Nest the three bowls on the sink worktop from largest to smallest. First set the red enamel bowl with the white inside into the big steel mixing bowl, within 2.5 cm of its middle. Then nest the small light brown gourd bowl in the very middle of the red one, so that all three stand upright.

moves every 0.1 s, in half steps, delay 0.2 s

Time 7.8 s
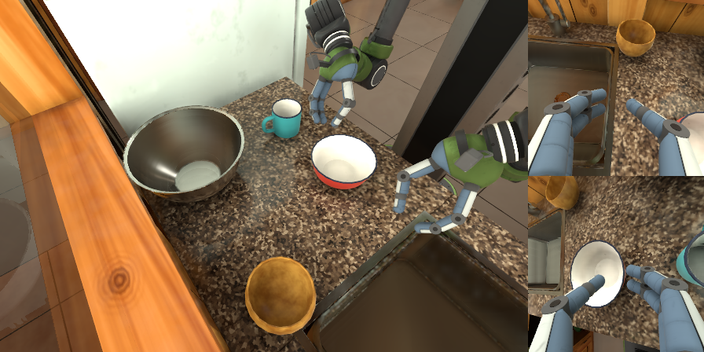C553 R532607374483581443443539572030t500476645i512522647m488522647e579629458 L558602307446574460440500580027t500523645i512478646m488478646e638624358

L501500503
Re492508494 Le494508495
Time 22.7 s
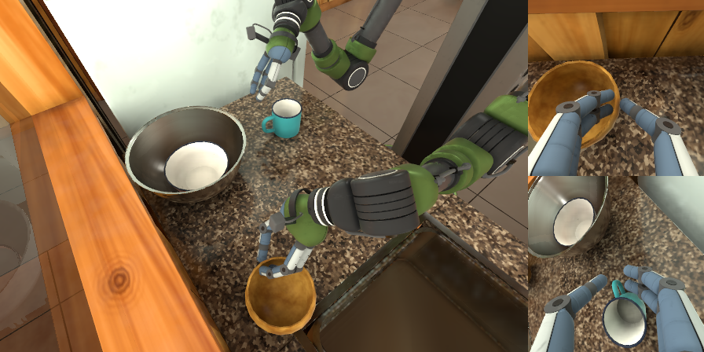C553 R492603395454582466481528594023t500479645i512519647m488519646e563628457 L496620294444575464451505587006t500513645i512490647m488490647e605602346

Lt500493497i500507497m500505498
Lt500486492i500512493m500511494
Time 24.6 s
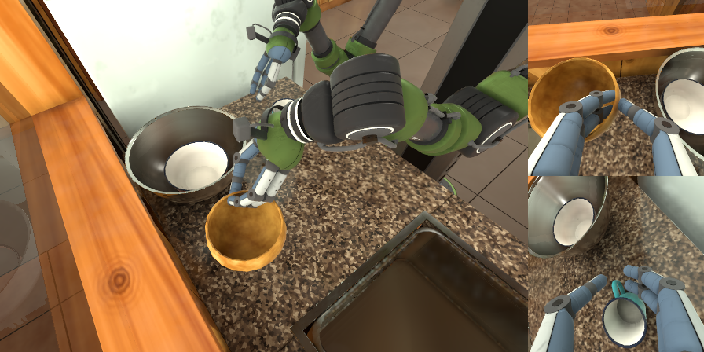C553 R492603395454582466481528594023t500479645i512519647m488519646e563628457 L484589313442575468458505590000t500510644i512493646m488494646e593589349

L428474622500512500500
L428482622500510500500
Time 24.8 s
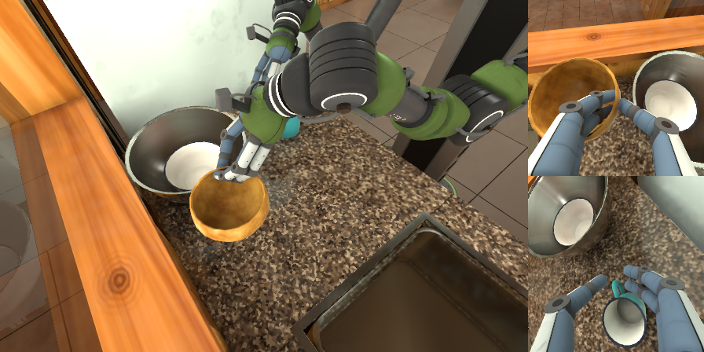C553 R492603395454582466481528594023t500479645i512519647m488519646e563628457 L478585323441575470461506592000t500510644i512493646m488494646e589585352

L429492623500510500500
L429496623499510502500
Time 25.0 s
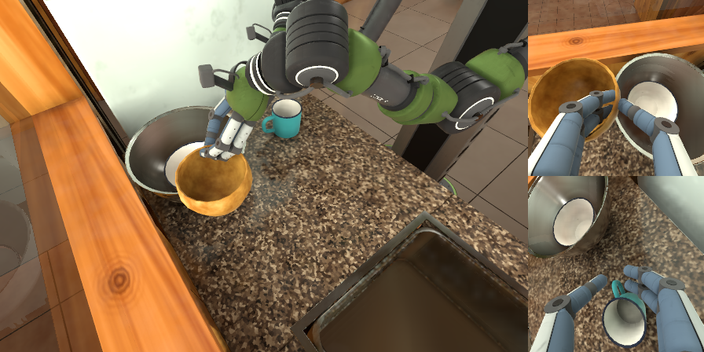C553 R492603395454582466481528594023t500479645i512519647m488519646e563628457 L472584333440575472464506593000t500510644i512493646m488494646e585581357

L432500618499510502500
L438504607499510502500
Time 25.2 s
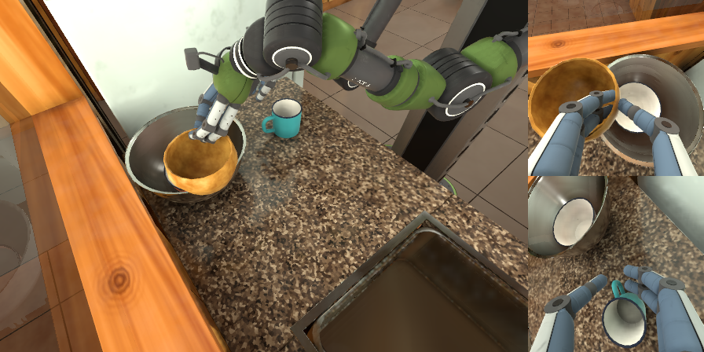C553 R492603395454582466481528594023t500479645i512519647m488519646e563628457 L466583343440575474466506594000t500510644i512493646m488494646e582577362

L450506589
L464506569
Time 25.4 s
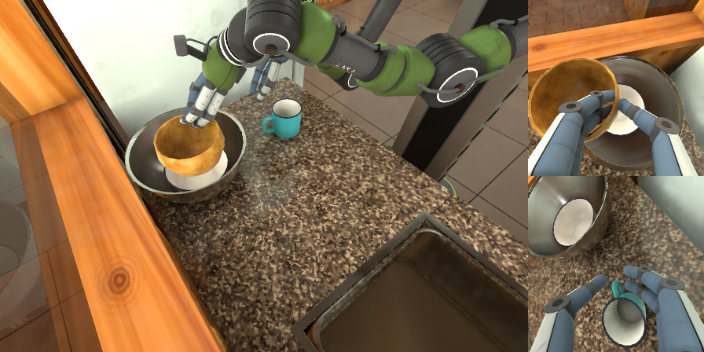C553 R492603395454582466481528594023t500479645i512519647m488519646e563628457 L461583350439575475468506595000t500510644i512493646m488494646e579573367

L477504544
L488502528502502501500
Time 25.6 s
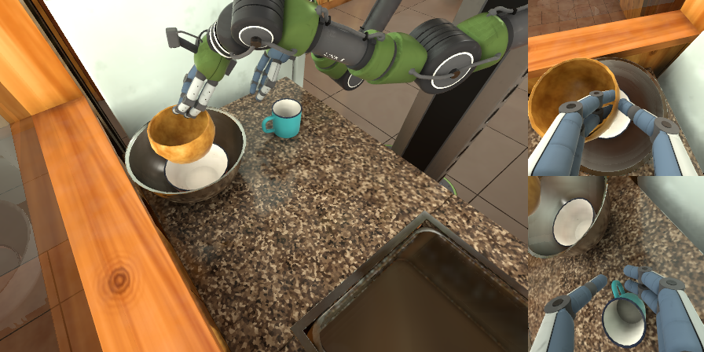C553 R492603395454582466481528594023t500479645i512519647m488519646e563628457 L455584360438575476471506595000t500510644i512493646m488494646e577568370

L495500513
hold
